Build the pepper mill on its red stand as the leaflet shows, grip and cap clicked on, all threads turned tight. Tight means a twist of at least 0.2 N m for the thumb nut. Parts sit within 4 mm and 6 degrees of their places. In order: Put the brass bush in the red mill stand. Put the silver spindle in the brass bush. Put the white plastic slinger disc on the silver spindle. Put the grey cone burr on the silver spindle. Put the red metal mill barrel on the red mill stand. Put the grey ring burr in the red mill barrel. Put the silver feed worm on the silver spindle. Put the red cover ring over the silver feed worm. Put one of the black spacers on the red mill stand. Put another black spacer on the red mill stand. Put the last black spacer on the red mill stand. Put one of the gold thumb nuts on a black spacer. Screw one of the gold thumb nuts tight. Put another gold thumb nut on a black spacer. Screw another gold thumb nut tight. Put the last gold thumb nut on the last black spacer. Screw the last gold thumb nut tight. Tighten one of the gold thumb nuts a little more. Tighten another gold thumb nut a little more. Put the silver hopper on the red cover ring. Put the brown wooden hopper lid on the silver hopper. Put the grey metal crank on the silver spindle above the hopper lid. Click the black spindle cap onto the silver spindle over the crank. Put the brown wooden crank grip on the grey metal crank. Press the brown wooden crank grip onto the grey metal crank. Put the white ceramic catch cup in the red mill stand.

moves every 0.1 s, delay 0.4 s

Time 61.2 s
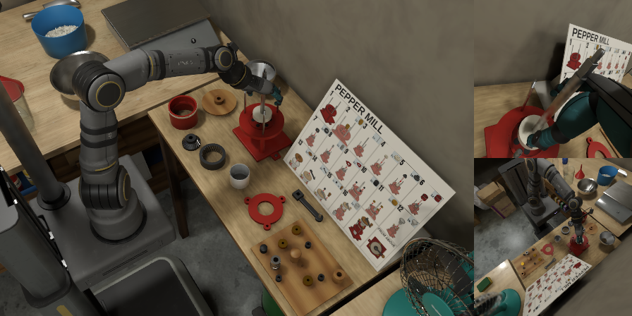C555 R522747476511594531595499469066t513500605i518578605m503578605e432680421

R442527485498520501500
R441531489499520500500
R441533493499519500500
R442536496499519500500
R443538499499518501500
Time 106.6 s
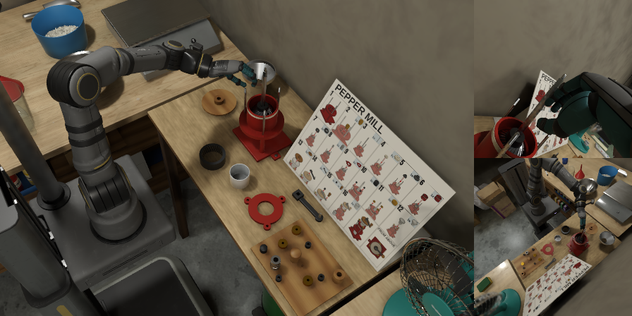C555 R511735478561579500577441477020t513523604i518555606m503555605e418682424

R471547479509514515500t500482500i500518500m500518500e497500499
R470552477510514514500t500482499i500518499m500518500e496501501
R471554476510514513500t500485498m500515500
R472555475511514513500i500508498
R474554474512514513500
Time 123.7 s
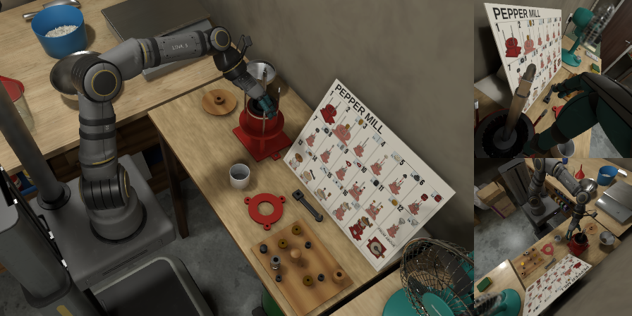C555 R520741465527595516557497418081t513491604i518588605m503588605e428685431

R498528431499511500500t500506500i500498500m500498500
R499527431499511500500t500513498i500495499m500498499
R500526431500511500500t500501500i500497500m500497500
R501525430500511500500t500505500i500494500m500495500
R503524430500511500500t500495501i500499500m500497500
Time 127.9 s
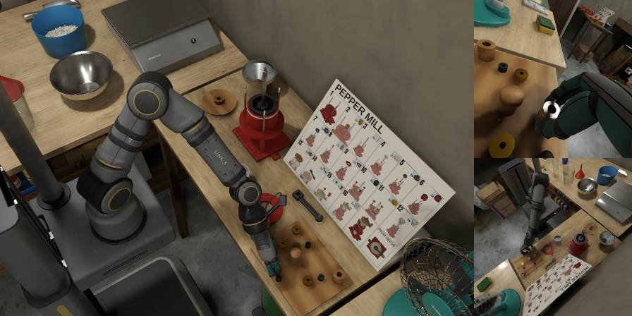C555 R528785371531595503509500400030t513518605i518561605m504560605e457690424

Rt500504499i500498500m500498500
Rt500511497i499495498m500497498
Rt501514496i499494497m500495498
R500498500t501511497i499495498m500496498
R500490501t501512497i500494498
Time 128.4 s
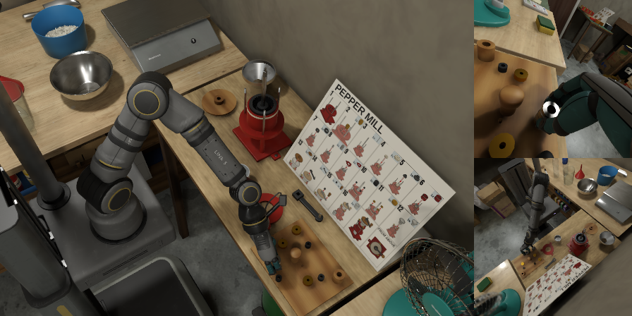C555 R528785371531595503509500400020t513522605i518555606m503555606e457690424

R501479503501499500500t501511497i500493498
R504469512501498500500
R507462523501496500500
R509456536501494501500t501512497e469481482
R509453546501493501500t501513497i499492498m500495499e468482480
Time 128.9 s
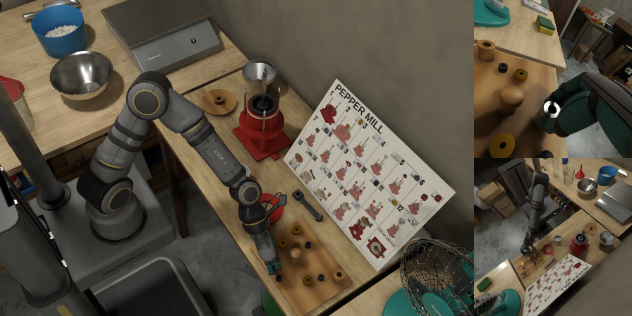C555 R528784371531595503509500400018t513524604i517555605m503555605e456690424

R508452552501493500500t501515495i499490497m500494498
R507453555501493500500t502516495
R506454558501493500500m501494498
R504454559501493500500t501515495
R503455560500493500500
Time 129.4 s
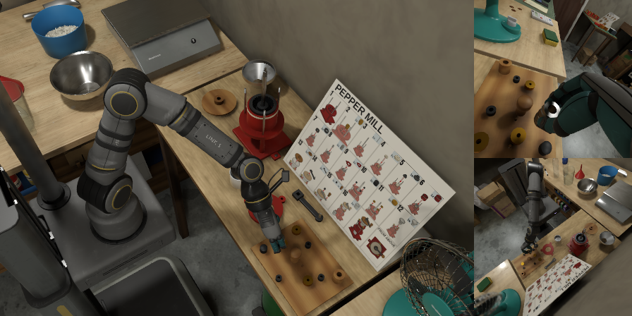C555 R530771379530595505514501401018t513524604i518555605m503555605e446682418

R501456560500494501500
R500457561500494501500
R498457561500494501500
R496457561500494500500
R495458562501494500500
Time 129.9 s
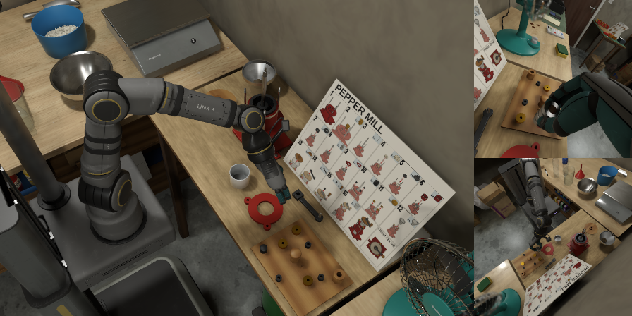C555 R532750404530595509525502403018t513525604i517555605m503555605e437679412

R494459561500494500500
R493460562500494500500
R492460562500495500500
R491461562500495500500
R489462562500495500500
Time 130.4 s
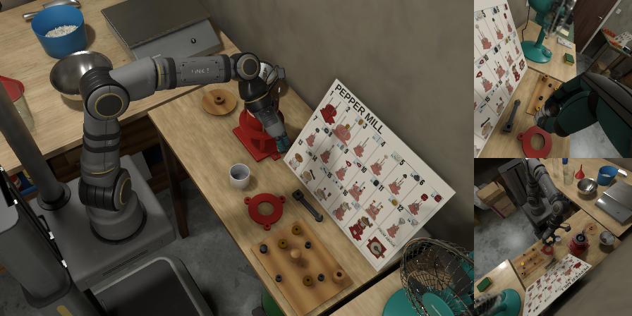C555 R531734427529595511532502405018t513525604i517555605m503555605e436679416

R488464562500495500500
R487469559500496500500
R488476553499497500500
R490492540
R493505526499499499500
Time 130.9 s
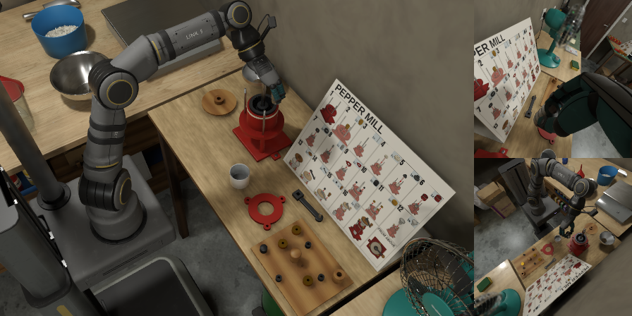C555 R527716455528595513539501408018t513525604i517555605m503555605e438684427

R496509513
hold
hold
hold
hold
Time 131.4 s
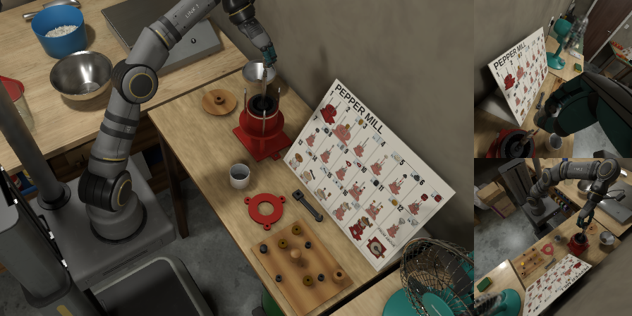C555 R522709475527595513543500410018t513525604i517555605m503555605e446694439

hold
hold
R501499499
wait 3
R501502500494500501500
R501505501487500502500
R500509503483500500500
R499511505483500496500
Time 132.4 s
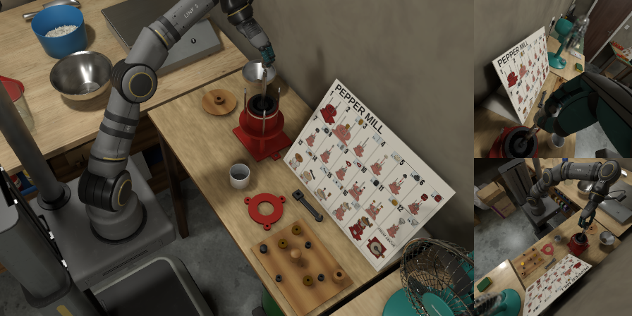C555 R522710476528595513543500410018t513525604i517555605m503555605e445695440

R497510506484500494500
R496509507485500494500
R498509506489500495500
R499511505493500497500t500513496i500489497m500493497
R501511502
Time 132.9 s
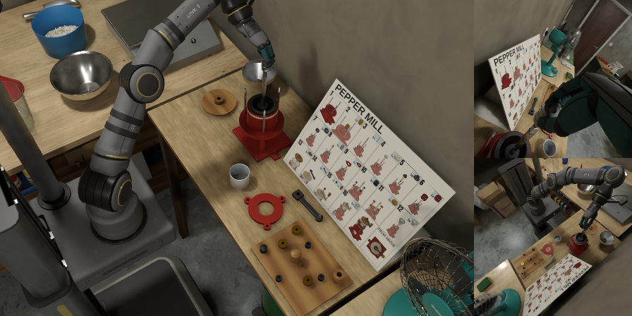C555 R522713477530595496543483411017t513525604i517555605m503555605e448700444

R502511500501500501500
R504506496507500504500
R504501492514500506500
R505500489518500508500
R504500490519500509500t501515496m500495499
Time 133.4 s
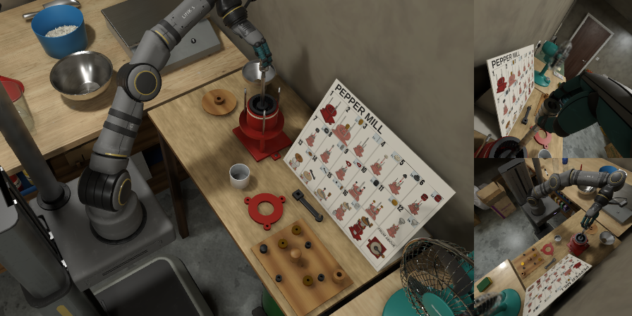C555 R521716479535592484541470414017t513525604i518555605m503554605e445704448

R503499493514500507500
hold
R501499498
hold
hold
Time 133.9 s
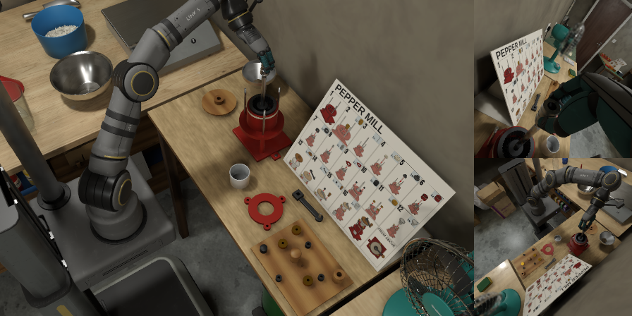C555 R522717477526597503543491410017t512524604i518555605m503554605e445698443

hold
R500501499
R500502499500499500500
R500506499500493500500t503515496m501495498
R500510499500485500500
R500509498500479500500
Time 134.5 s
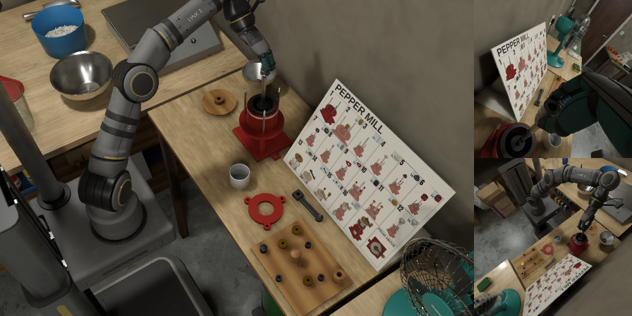C555 R522717476524597507543496410017t512524604i518555605m503554605e445696441

R500507498501476500500
R500504498500476500500
R500503499500475500500
R500503500500475500500
R500502500500477500500
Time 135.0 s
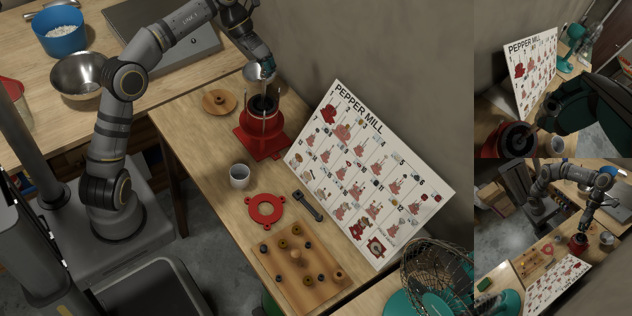C555 R522720476522597510557496418017t513524605i518555605m503554605e440691438

R500500499501483500500
hold
hold
hold
hold
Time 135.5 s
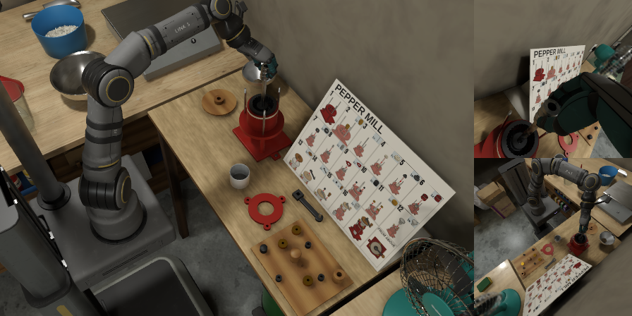C555 R522721476518597517581496442017t513524605i518555605m503553605e435684427

R501504499502500499500
R501509499504500498500
R501513498505500497500
R500513498505500496500
R500510499504500497500
hold
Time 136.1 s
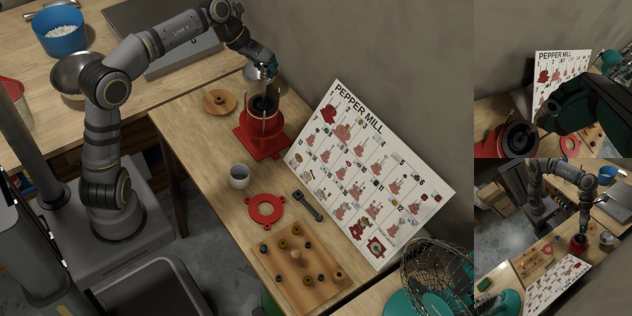C555 R521722476517597519584496446017t513524605i518555605m503553605e434682424

hold
hold
hold
R500509499
R500520499t500515495m500496498
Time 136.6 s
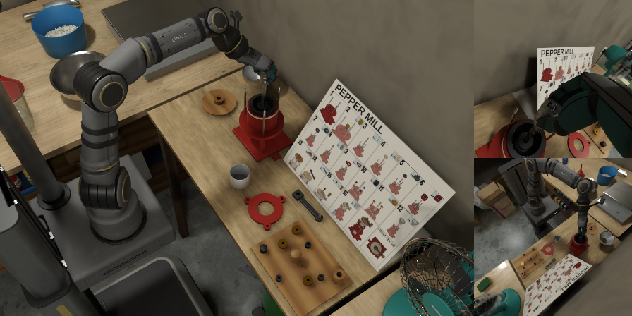C555 R522726476521595525584496446017t513524605i518555605m503553605e433681421

R500532499
R500539499500501500500
R500542499
R500540499
R500534499
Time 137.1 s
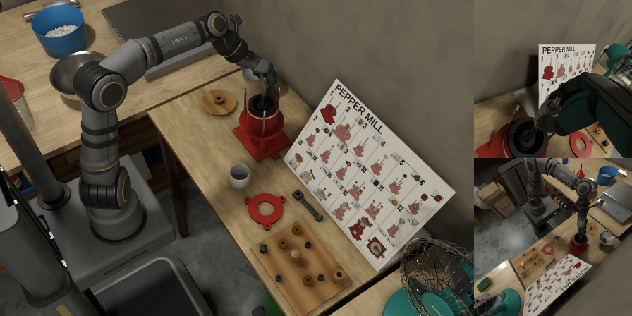C555 R521729476521594525584496446017t513524605i518555605m503553605e433681421

R500527499
R501517499
R501508499
hold
hold
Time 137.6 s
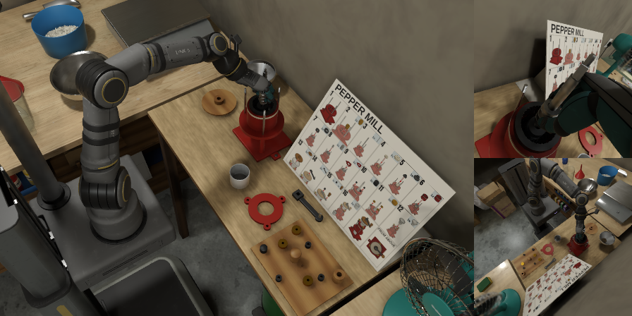C555 R521746476521594525584496445017t512524604i518555605m503554605e433682425

Rt503515495
hold
Rt501508498i500494498m500498499
Rt499500500i500499500m500500501
Rt499499500i500501500m500501500
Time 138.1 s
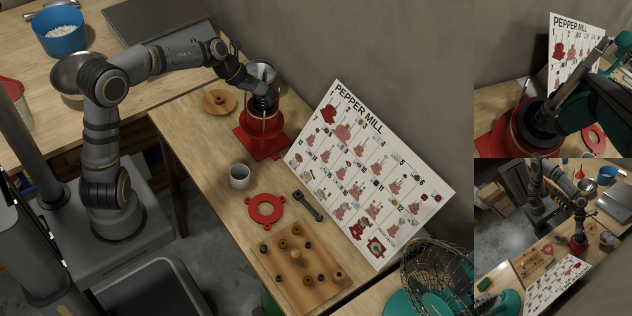C555 R521749476521594525584496445017t512524604i518555605m503554605e433683426

Rt500499500i500502500m500502500
Rt500499500i500503500m500503500
Rt500498500i500503500m500503500
Rt500493500i500506500m500506500
Rt501494500m500506500
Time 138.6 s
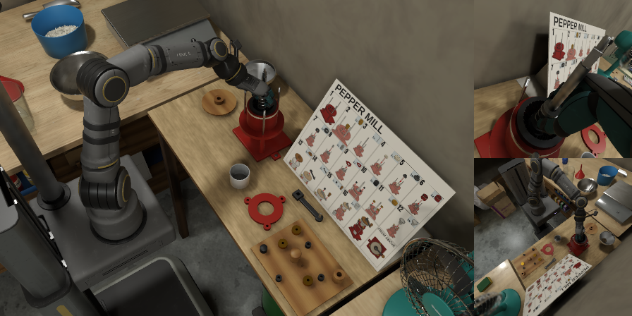C555 R521749476521594525584496445021t512522605i518556605m503555605e433683426

Rt501496500
Rm501502500
hold
Ri499500500
hold
hold
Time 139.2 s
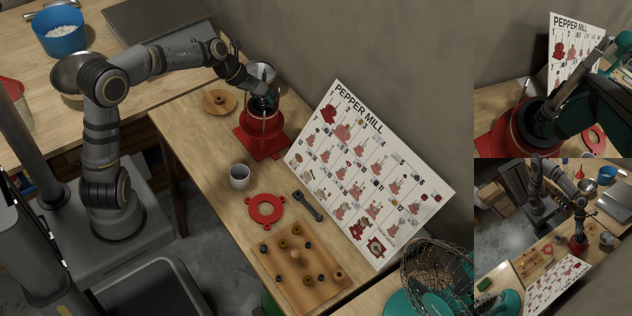C555 R521749476521594525584496445033t512517605i518562605m503562605e433683426

R500495500
R500487500
R501477499500499501500
R501471499500497501500
R502473498501493502500
R502480498501487503500
R503487497501481504500
R503492495501478504500
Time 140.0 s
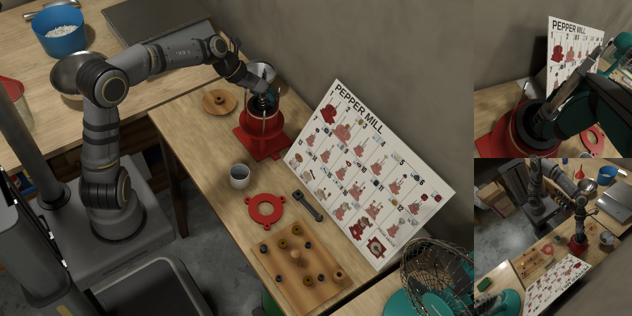C555 R521746476521595525584496446034t512516605i517563605m504563605e433682425

R503494494501478504500
R503496493501479504500
R503497494501484503500
R503498496501490502500
R502499497
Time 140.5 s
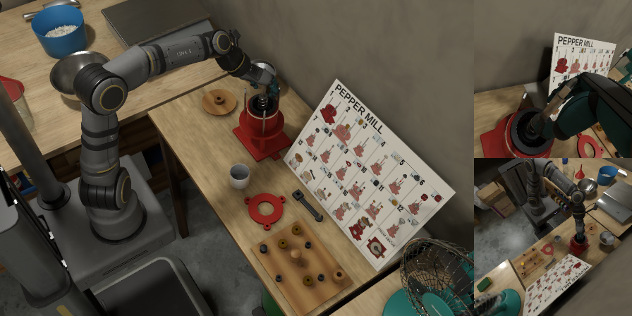C555 R522738476512595529593500462034t512516605i517563605m504563605e434680418

hold
hold
hold
hold
hold
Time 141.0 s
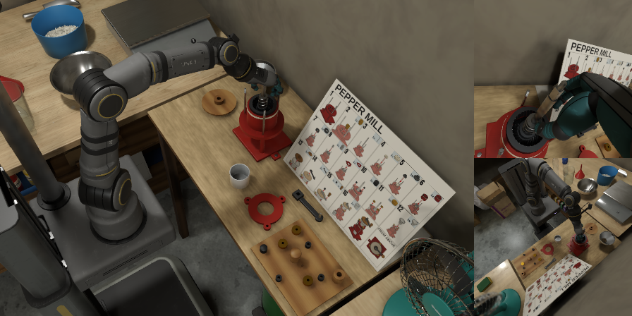C555 R522737474502595531598504482034t512516605i517563605m504563605e434678413

R500500500
R500501500
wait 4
Rt500497500i500504501m500496498
Rt500489501i499513502m500485489
Rt500480500i497520500m501475473
Rt501478498i496521497m501480465
Rt500483498m501490470
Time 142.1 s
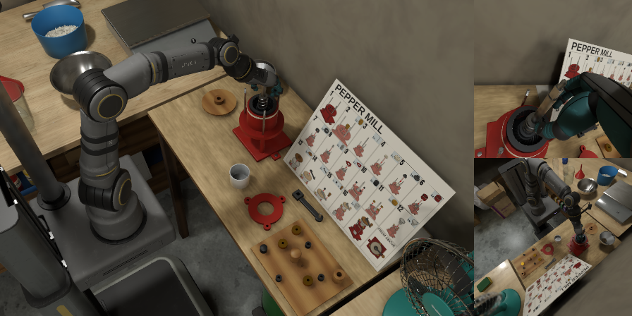C555 R522737474502595531598504482034t512516605i517563605m504563605e434678413

Rt500491498m501498487
Rm500499494
Rm500500497
Rm500500497
hold
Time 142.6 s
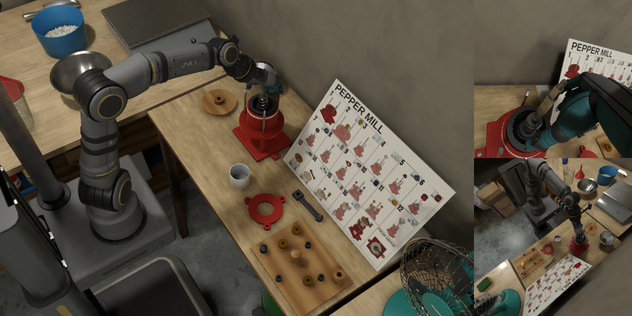C555 R522737474502595531598504482053t513496604i514585605m505537574e434678413

hold
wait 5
R501498500500496500500t500508501i499493501
R502497499500491500500t500512498i499485493
R502496497500485500500t500515492i500483488
R503497495500481501500t500513487i500489488
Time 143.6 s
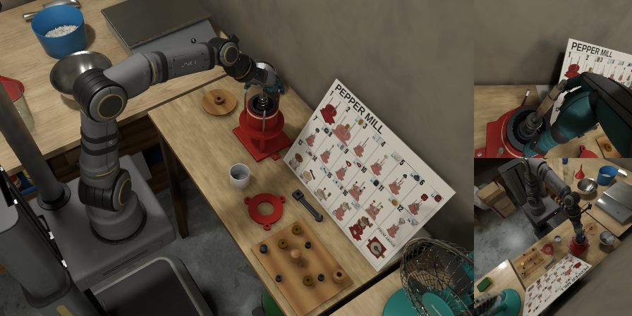C555 R522737474502595531598504482060t512490603i513588604m505537563e434678413

R504499493500479501500t500507497i500500501m500500499
R505502490500477500500t500499497i500500498m500500499
R506506487500476500500t500501496i500499497m500499500
R506509484500475500500t500501499i501497498m500499500
R506513481500475500500t500499499i500500498m500500501
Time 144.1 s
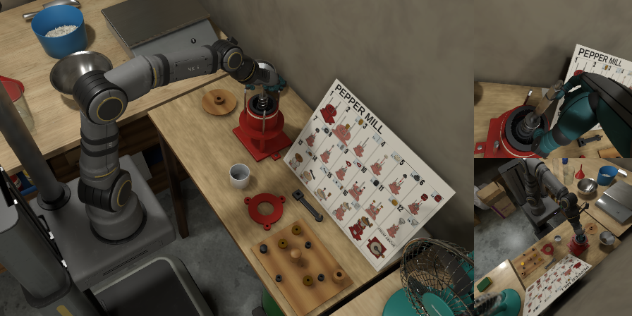C555 R522736473496595531600505499033t513508595i513570593m505537563e435678411

R506516479500475500500t500501498i500501500
R507519476501475500500t500504498i500497499m500501499
R507522473501475500500t500500499i500500499m500501500
R507524470501475500500t500500499
R506527467500475500500m500500501
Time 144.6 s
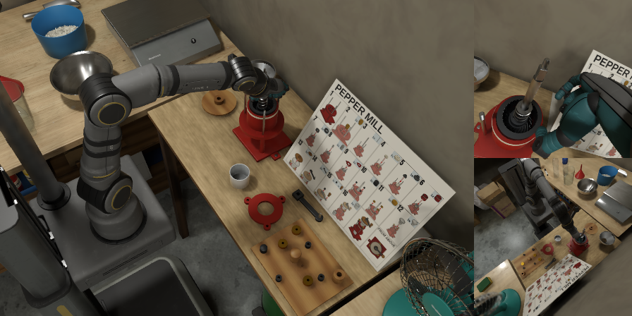C555 R524740467485595527595505532032t513508594i513569592m505536562e438678410

R505529464500475500500
R505531462500475500500
R504533459500475500500
R503535457501475500500
R502536454501475500500e535519499
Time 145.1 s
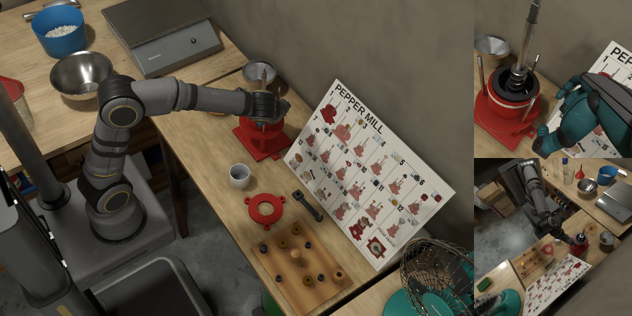C555 R526749455476595521578506562031t513509591i513569591m505537563e445680410

R501537451501475500500
R499538449500475501500
R498539447500476501500
R496539445501476501500
R495538444501476501500
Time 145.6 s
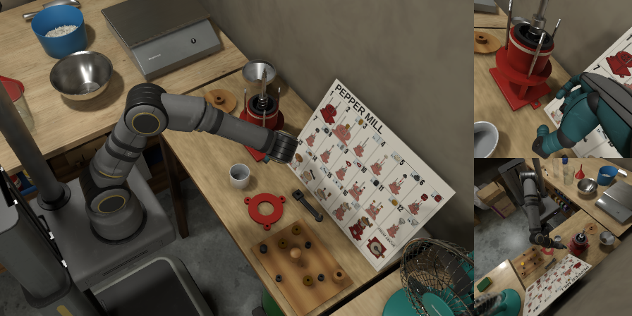C555 R527763438470595512551505586031t513509591i513569591m505537563e457686410

R494536446501476501500
R493533451501477501500
R493527461501480501500
R494520472502484501500
R496512484501490501500
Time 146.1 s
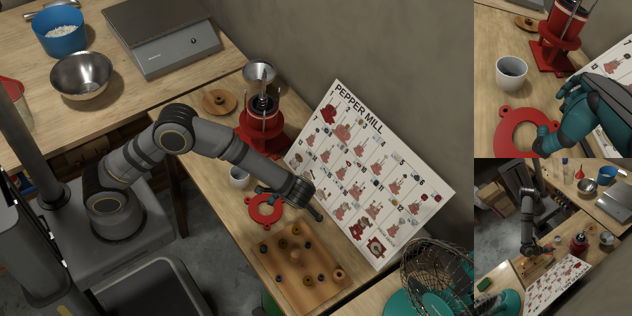C555 R526779415467594502519504598031t513509591i513569591m505537563e472696406

hold
hold
hold
hold
hold
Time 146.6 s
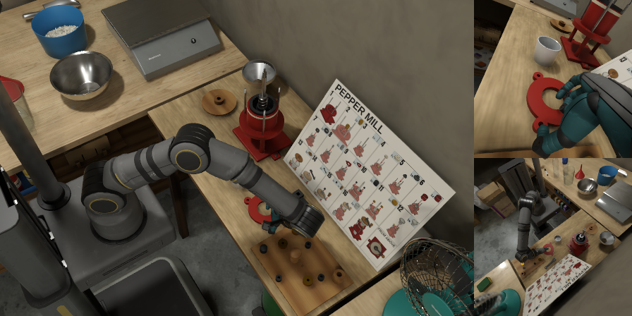C555 R524788402466594496496502600031t513509591i513569591m505537563e480705400

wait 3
R500508501
R500517501
R500521501
R499520501
R499513501
hold
Rt499500500
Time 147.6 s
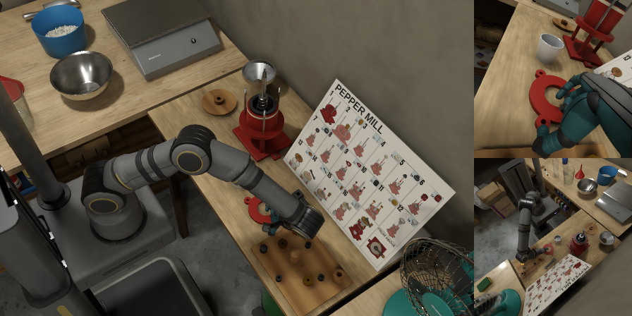C555 R524790402466594496495503600031t513509591i513569591m505537563e481707400

hold
hold
Rt499505499i501495500
hold
hold
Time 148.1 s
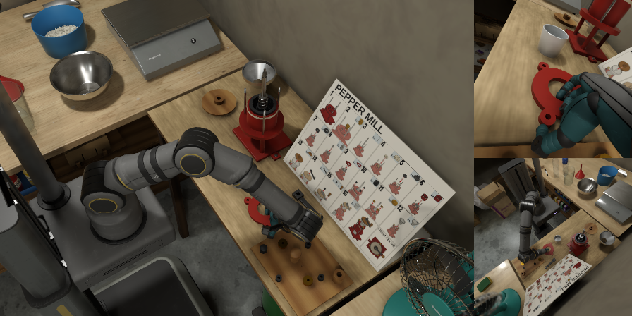C555 R524795402466594495495503600031t514509591i513569591m505537563e482709400

Rt499505500i500495501
Ri499500500
Rt498503500i500497500m500500499
Rt499510498i501491497m500500497
Rt500516496i503485494
Rt500517496i503484494m500500497
Rt500518496i503483494m500500497
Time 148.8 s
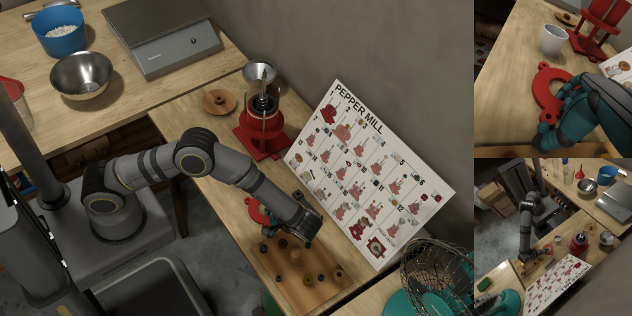C555 R524795402466594495495503600025t515513591i513564591m505537563e482709400

Rt499518495
Rm500500497
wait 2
R500499500i502483493m500500498
R500496501
R500493501498499500500
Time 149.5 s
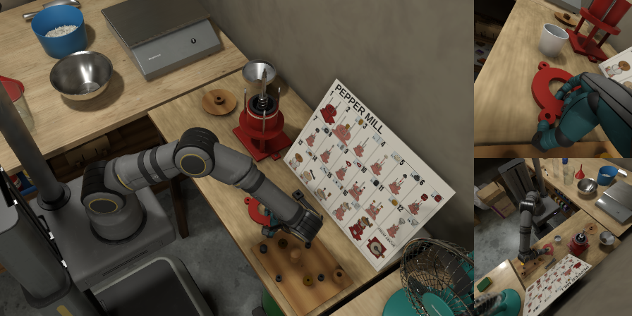C555 R524795402466594495495503600023t515514591i514563591m505537557e482709400

R500490502494500500500t500516495i503484494m500500498
R500487503489500500500t500511497i502489496
R500484504486500500500i502488496m500501498
R500483505484500499500t500513496i502486494
R500483506483500499500t501514496i503484494e488487524
R500483507482500499500t501516495i503483492e488489524
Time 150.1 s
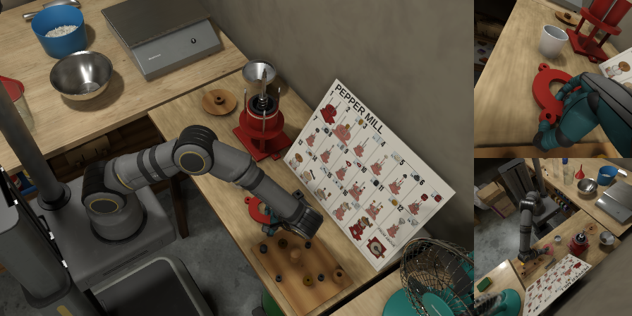C555 R524794402466594492495507600023t514515591i514564592m505537554e481708401

R500484508482500500500t500517495i503482492
R500484509482500499500t500517495
R500485509482500499500
R500485510482500499500
R500486510483500499500
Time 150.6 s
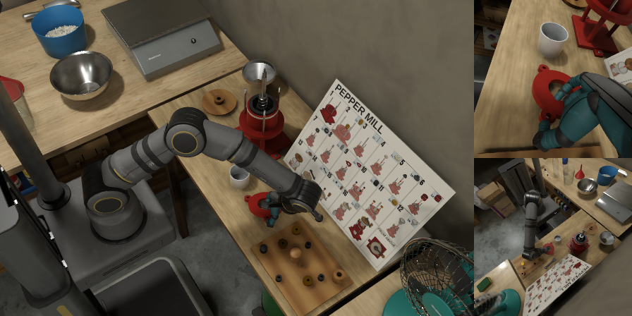C555 R523787404467589470495531595023t515515591i513564592m505538552e477702409

R501489508490504500500
R501490505497509500500
R502488503503514500500
R503483504506518500500
R504476507508521500500
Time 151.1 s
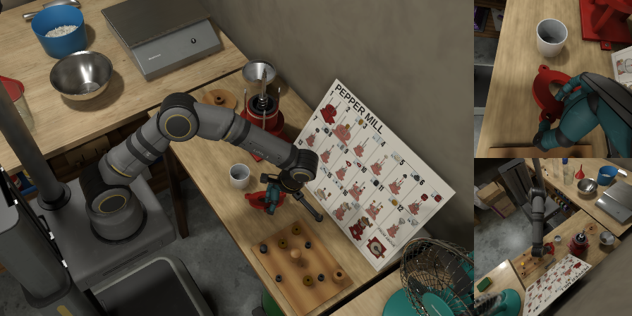C555 R523781407468579448496554584023t514515591i513564592m505538552e472700417

R504469510508523499500
R504462513508524498500
R504456517508524498500
R504451520508524497500
R503448523507524497500
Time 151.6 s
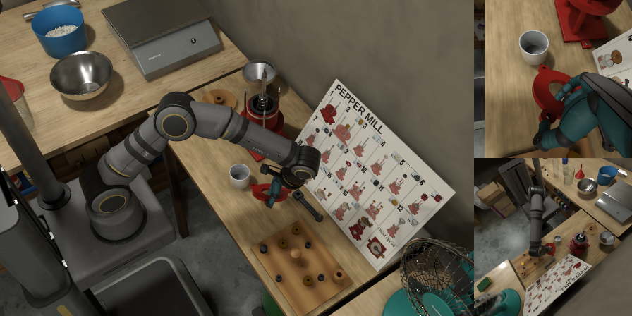C555 R524775409458581459515550585023t514515591i513564592m505538552e471698416

R501446526507524497500
R500448527507523497500e474482499
R500462520505516497500
R500479511503509498500
hold
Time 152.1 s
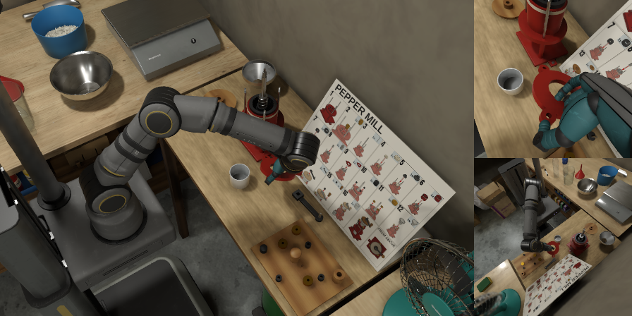C555 R525757418451585484545541579023t514515591i513564592m505538552e464691413

hold
hold
hold
hold
hold
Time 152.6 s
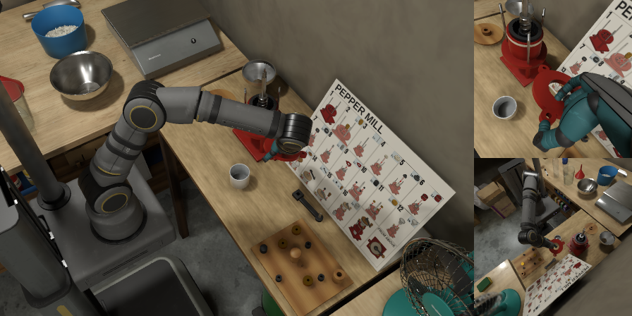C555 R525746425452587496559536572023t514515591i513564592m505538552e457686413

hold
R500499499
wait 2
R500482510502508498500
R499465522503515497500
R497452532504521495500
R495449536505522495500
R493450538505523494500
R492452539505524494500
R491454541504524494500
